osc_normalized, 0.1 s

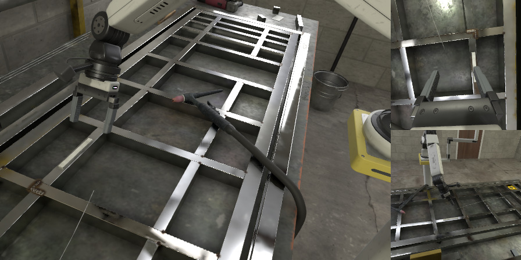R 675 100 915, 0 47 -88, 100 0 0, 68. Camera 350 510 1318, 19 -76 -62, -93 -34 13

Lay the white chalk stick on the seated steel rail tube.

done
